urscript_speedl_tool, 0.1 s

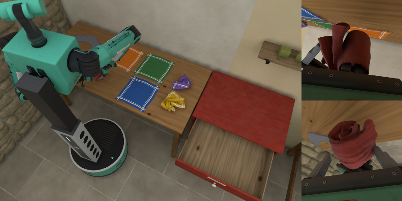R -504 1451 1174, -68 72 9, 39 47 -79, 105. L -512 1471 1189, 75 33 57, -62 7 78, 5. Base. Camera 2385, -3 85 52, 100 4 0

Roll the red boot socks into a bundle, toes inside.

speedl(in_tool([0.003, 0.015, 0.111, 0.00, 0.00, 0.00]), a=5) # right
rq_move(11) # right
speedl(in_tool([0.000, 0.000, 0.000, 0.00, 0.00, 0.00]), a=5) # left
rq_move(255) # left
set_base([0.000, 0.000, 0.00])
